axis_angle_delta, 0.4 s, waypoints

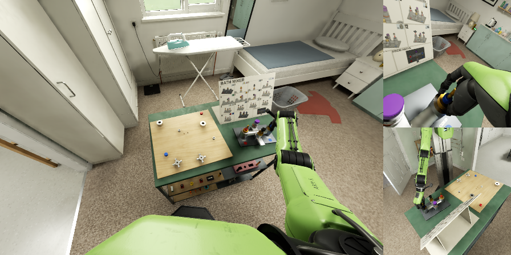R 665 -461 84, 9 8 -99, 64 -77 0, 5, tips -1 31 124, 29 57 125, 6 45 79, -10 40 71. Base. Camera 123 6 734, 60 5 -80, 9 -100 0

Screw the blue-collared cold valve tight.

position: 0.0 0.0 0.0; rotation: 0.09 -0.48 -0.87 0.3; gripper: 1.1; thumb: -0.2 -0.4 0.0; index: 0.3 0.5 0.0; middle: 0.0 0.0 -0.1; ring: 0.0 0.0 0.0
base: 0.0 0.0 0.0
